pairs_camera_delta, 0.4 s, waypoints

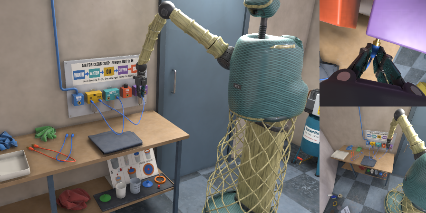R -151 -96 2339, -5 91 42, 86 -18 49, 15. Base. Camera 1774, 3 -93 -36

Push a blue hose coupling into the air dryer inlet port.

position x=-6 y=-3 z=+11 grip=-15 | base forward=+0 left=+0 turn_left=+0.0
